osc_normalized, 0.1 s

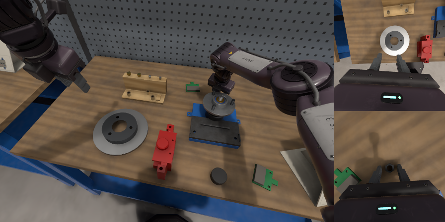R 715 -270 20, 26 -21 -94, -63 -78 0, 44. L 441 233 321, 30 0 -96, -33 -94 -10, 43. Base. Head 0 50. Camera 134 1 587, 63 0 -77, 0 -100 0

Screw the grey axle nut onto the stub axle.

[-0.001, 0.000, -0.003, 0.000, 0.000, 0.000, 0.20, 0.000, 0.000, 0.000, 0.000, 0.000, 0.000, 0.22, 0.000, 0.000, 0.000, 0.000, 0.000]
